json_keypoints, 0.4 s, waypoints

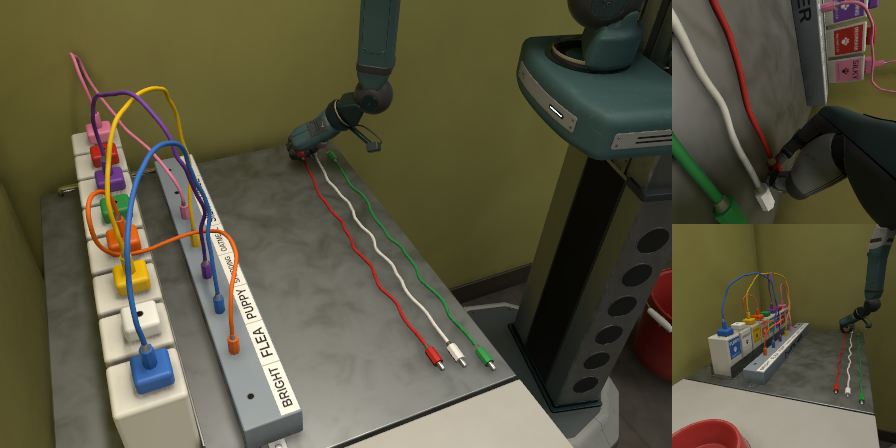R 525 -234 19, 14 -58 -80, 97 23 0, 3, tips 15 34 124, 16 59 126, 6 44 67. Base. Camera 636 862 726, -13 -76 -64, -99 16 1
{"arm": {"points": [508.8, -164.3, 115.2, 514.0, -236.3, 18.6, 536.4, -230.9, 18.6], "thumb": [15.0, 33.6, 124.1], "index": [16.0, 59.4, 125.7], "middle": [6.4, 44.2, 66.9]}, "base": [0.0, 0.0, 0.000]}

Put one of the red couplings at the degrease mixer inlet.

{"arm": {"points": [509.4, -164.1, 125.0, 515.3, -236.0, 28.6, 535.0, -231.3, 28.5], "thumb": [15.6, 37.7, 123.1], "index": [15.9, 55.2, 124.6], "middle": [6.4, 44.2, 67.9]}, "base": [0.1, 0.0, 0.000]}
